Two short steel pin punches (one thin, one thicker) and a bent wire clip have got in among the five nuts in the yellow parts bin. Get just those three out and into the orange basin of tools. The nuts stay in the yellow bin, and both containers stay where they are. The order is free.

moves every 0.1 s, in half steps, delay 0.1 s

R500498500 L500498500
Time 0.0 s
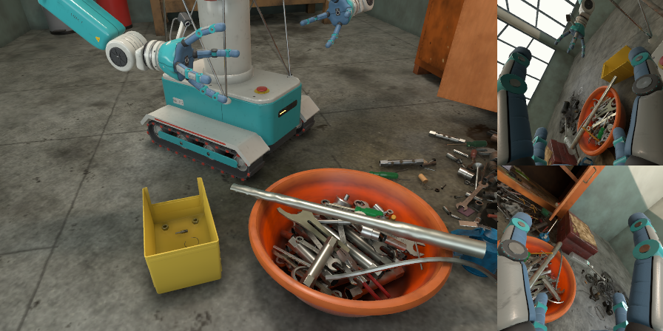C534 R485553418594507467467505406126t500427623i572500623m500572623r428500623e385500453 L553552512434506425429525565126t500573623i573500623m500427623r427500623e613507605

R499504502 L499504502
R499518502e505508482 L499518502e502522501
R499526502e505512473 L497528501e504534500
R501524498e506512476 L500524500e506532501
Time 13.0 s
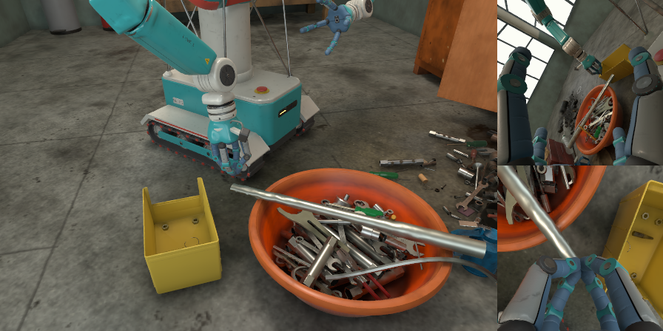C534 R491610409514598484404517523000t500494621i506500622m500507622r494500620e442504390 L553558511434506425428525565126t500573623i573500623m500427623r427500623e614513605

R607498496490478493500t500512492i478500483
R585498498492482493500m500479485
R543498501496490495500
hold
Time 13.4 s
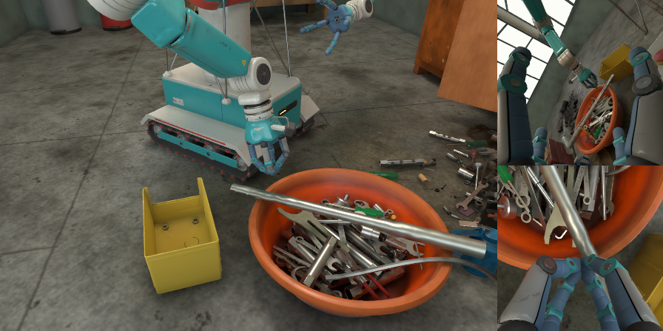C534 R511611409521596480403523507000t500494621i506500622m500507622r494500620e455511390 L553558511434506425428525565126t500573623i573500623m500427623r427500623e614512605

hold
R512490499498498499500t500508495i483500489m500485490r511500493
R528486499496494498500t500501499i493500496m500495496r501500499
R548486499495490497500t500497501i498500499m500500499r497500502
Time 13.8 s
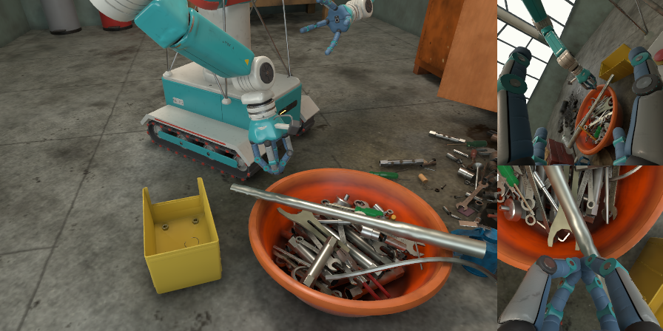C534 R514609409522595480403523505001t500493621i506500622m500507622r494500620e456511390 L553557511434506425428525565126t500573623i573500623m500427623r427500623e614512605

R567490498494486494500t500498500m500499499r498500501
R585492498492482493500
R597496498492478493500t500501500
R602506496490478493500
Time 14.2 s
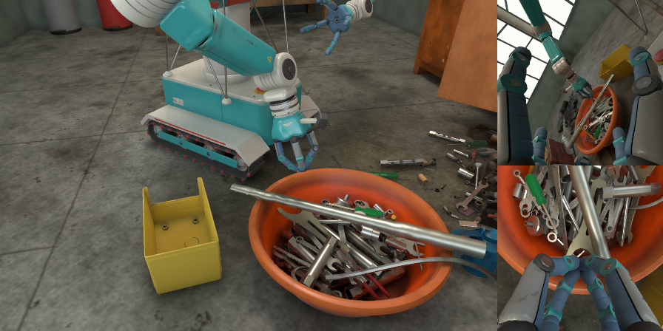C534 R528608408528594478404527493005t500490621i506500622m500509622r491500621e463513390 L553557511434506425428525565126t500573623i573500623m500427623r427500623e614513605

R599522497490478493500t500507497i489500493m500489494r509500495
R585546498492482493500t500502500i497500499m500498499r501500500
R567564498494486494500m500498499
R539570499495490497500r499500501
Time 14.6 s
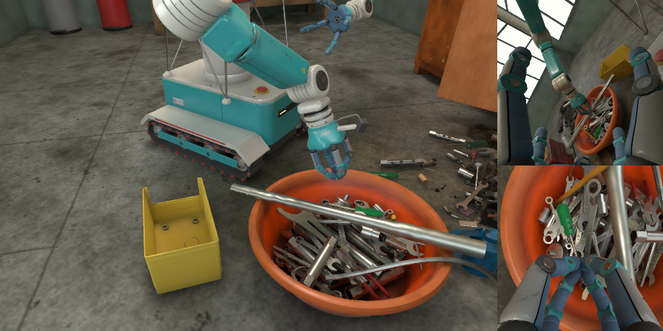C534 R550618407536591477408530477004t500491622i506500622m500509622r492500621e481523397 L553558511434506425428525565126t500573623i573500623m500427623r427500623e614513605

R519564499t500501499
R506548501
R502530501
R500512500
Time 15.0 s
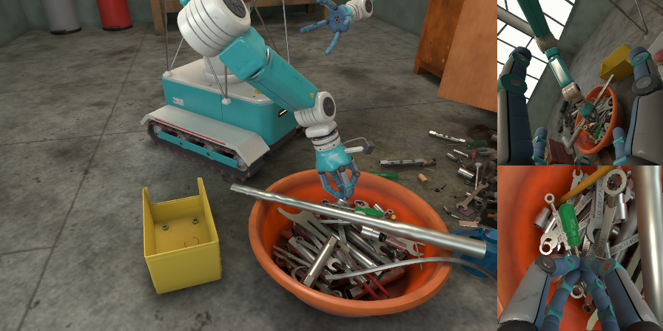C534 R552629407536590477408530474005t500491622i506500622m500509622r492500621e485529402 L553558511434506425428525565126t500573623i573500623m500427623r427500623e614513605

hold
hold
hold
Rt500502499
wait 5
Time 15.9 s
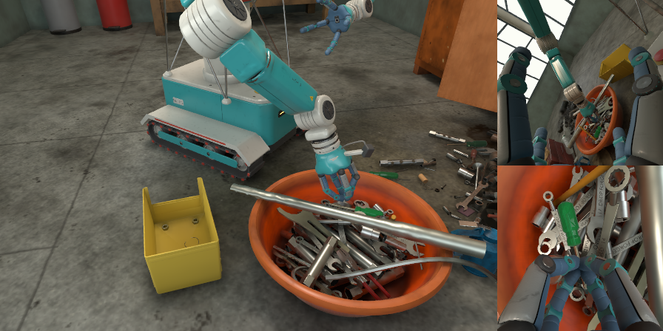C534 R552630407537590477408531474005t500491622i506500622m500509622r492500621e485530403 L553558511434506425428525565126t500573623i573500623m500427623r427500623e614513605

hold
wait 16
Rm500497498
hold
hold
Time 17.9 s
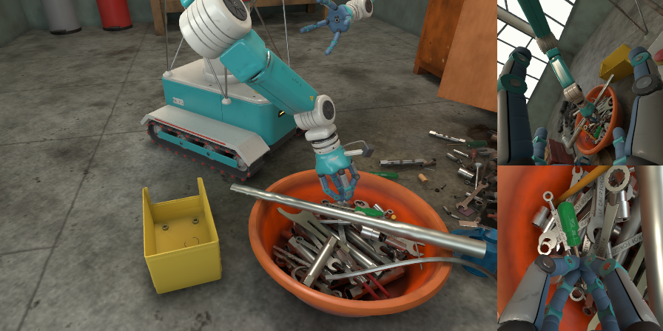C534 R552630407537590477408531474005t500491622i506500622m500509622r492500621e485530403 L553558511434506425428525565126t500573623i573500623m500427623r427500623e614513605

hold
hold
hold
Ri498500498
hold
